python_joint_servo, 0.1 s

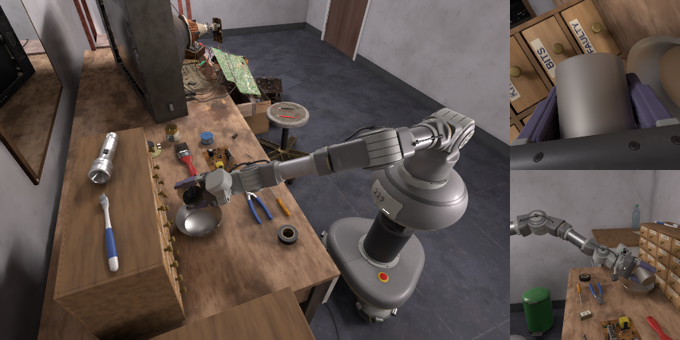R joints -15 75 -47 61 -9 -10 -19, 859 -139 92, 87 -33 -38, -25 35 -90, 71. Torso joints 16. Camera 875 462 742, -27 -67 -69, -93 35 3
arm.servo_j([-0.260, 1.316, -0.812, 1.057, -0.161, -0.174, -0.326])
arm.gripper.move(0.071)
torso.move(0.016)

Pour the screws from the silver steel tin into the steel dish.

arm.servo_j([-0.298, 1.339, -0.887, 1.069, -0.205, -0.151, -0.386])
arm.gripper.move(0.061)
